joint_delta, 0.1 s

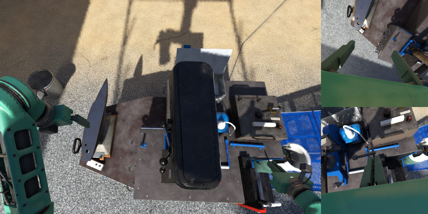R joints 42 -38 47 84 60 -85 142, 407 -428 1042, 63 16 -75, 25 -97 0, 4. L joints 23 -57 85 88 114 156 -66, 306 364 1202, 2 -1 -100, 41 -91 1, 104. Torso joints 541. Base. Camera 255 15 1738, 36 10 -93, 26 -96 0

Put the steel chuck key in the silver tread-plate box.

R500500500500502500499496 L498501502497497501500500 B509456574
